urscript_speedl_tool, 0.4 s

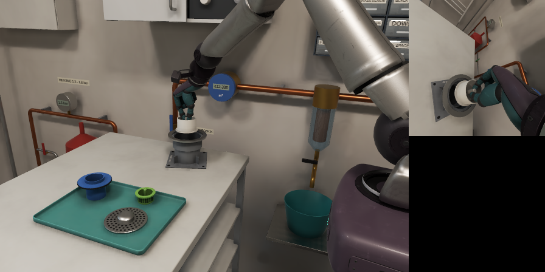R -51 300 976, 13 99 11, -70 1 72, 0, tips 17 35 124, 18 56 126, 6 45 63, -10 43 56, -22 42 51. Camera 452, 1 35 94, 100 -2 0

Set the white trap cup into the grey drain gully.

speedl(in_tool([0.006, 0.001, 0.060, 0.00, 0.00, 0.00]), a=5)
rq_move(254)
set_thumb([0.000, 0.000, 0.000])
set_index([0.000, 0.000, 0.000])
set_middle([0.000, 0.000, 0.000])
set_ring([0.000, 0.000, 0.000])
set_little([0.000, 0.000, 0.000])
